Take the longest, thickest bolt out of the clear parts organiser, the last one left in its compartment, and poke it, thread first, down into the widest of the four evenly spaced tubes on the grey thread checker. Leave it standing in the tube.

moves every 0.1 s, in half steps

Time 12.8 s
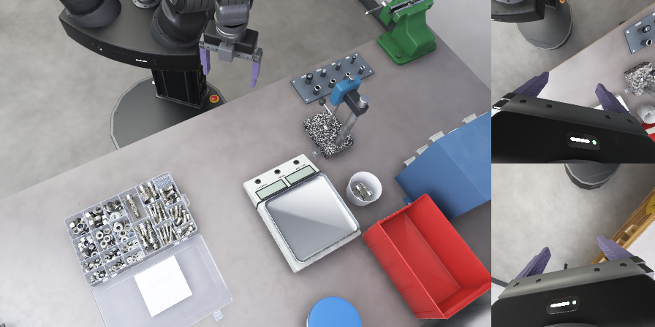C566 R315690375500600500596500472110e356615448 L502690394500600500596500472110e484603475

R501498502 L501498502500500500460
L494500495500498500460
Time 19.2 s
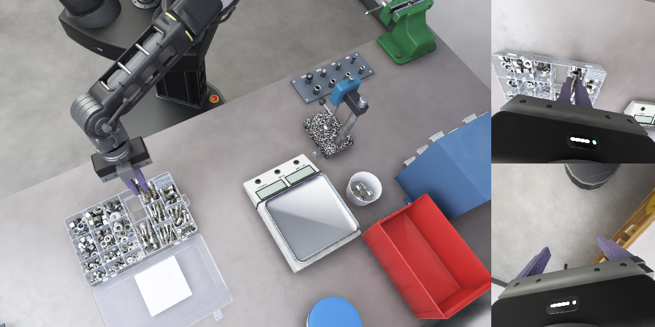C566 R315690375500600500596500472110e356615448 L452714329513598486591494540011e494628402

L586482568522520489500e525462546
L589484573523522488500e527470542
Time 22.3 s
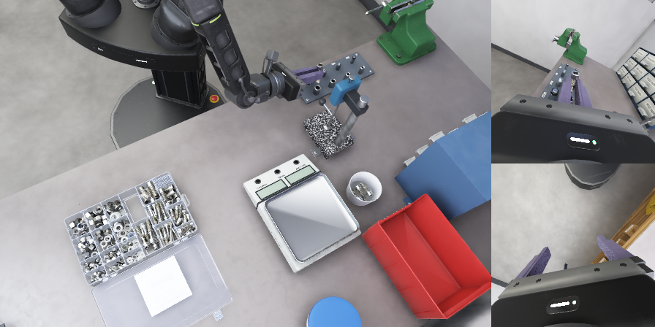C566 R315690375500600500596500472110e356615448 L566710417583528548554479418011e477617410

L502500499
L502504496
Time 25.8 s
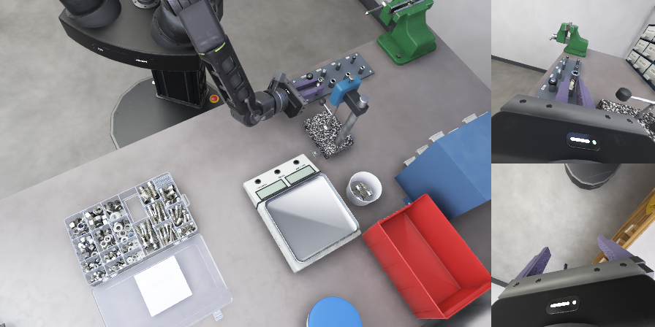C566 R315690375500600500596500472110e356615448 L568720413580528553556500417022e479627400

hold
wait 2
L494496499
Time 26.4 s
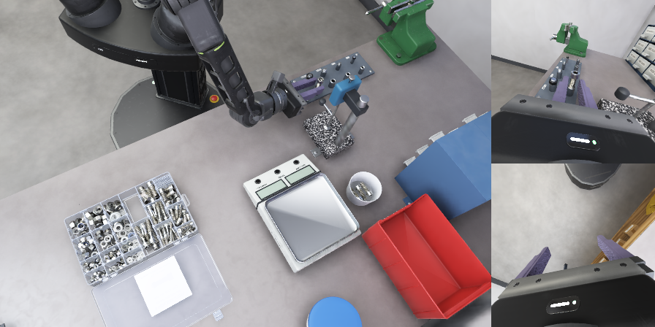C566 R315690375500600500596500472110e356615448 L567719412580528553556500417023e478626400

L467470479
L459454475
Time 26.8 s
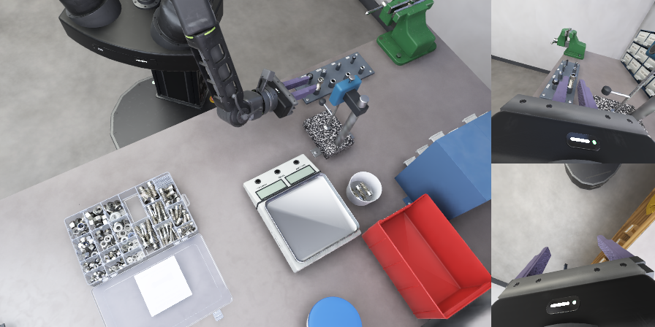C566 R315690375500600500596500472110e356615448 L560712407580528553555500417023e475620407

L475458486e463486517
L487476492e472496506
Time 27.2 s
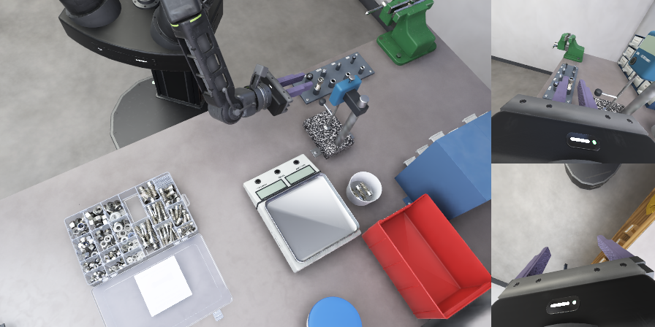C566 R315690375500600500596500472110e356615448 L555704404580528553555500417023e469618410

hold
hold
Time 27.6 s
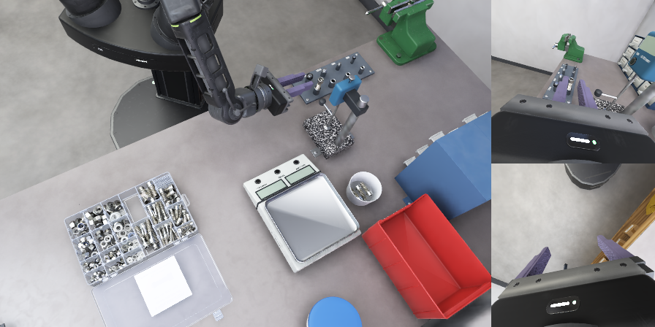C566 R315690375500600500596500472110e356615448 L555704404580528553556500417023e469618410

hold
hold
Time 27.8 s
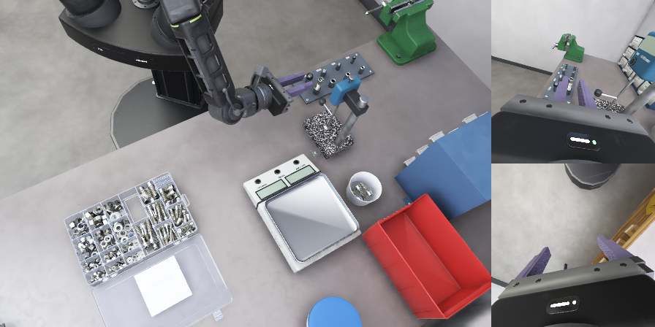C566 R315690375500600500596500472110e356615448 L555704404580528553556500417023e469618410

hold
hold
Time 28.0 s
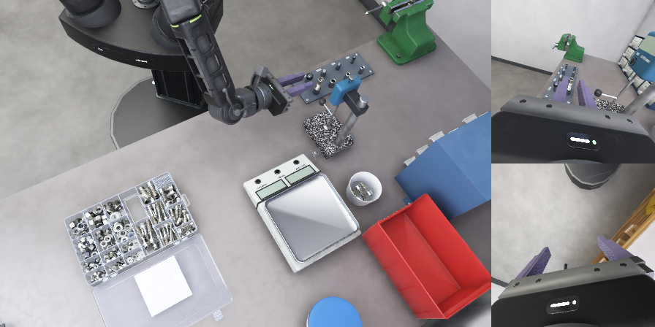C566 R315690375500600500596500472110e356615448 L555704404580528553556500417023e469618410

done
